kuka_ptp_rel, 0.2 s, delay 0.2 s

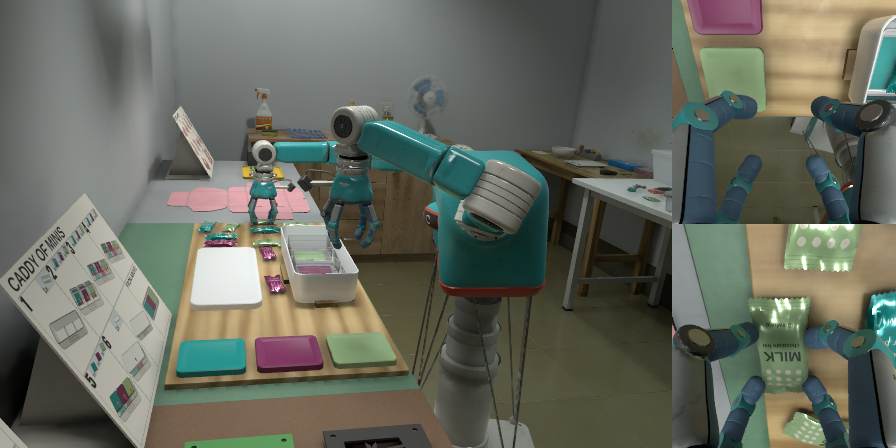R joints 96 23 -77 25 95 -89 -41, 661 -194 809, 1 0 -100, 48 88 0, 50, tips 0 -33 123, 28 0 123, 0 31 123, -31 0 123. L joints 110 110 -79 117 -63 104 6, 333 442 989, 0 0 -100, 89 -46 0, 57, tips 0 35 123, 35 0 123, 0 -35 123, -35 0 123. Torso joints 284. Base. Camera 252 1431 1323, 10 -95 -30, -99 -12 5

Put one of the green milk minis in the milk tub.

R: PTP_REL {A1 3.57, A2 2.50, A3 -3.82, A4 5.34, A5 4.94, A6 -1.55, A7 3.82}
R: GRIP(35.7)
L: PTP_REL {A1 -0.08, A2 0.00, A3 -0.07, A4 0.00, A5 -0.05, A6 -0.10, A7 -0.06}
L: GRIP(57.1)
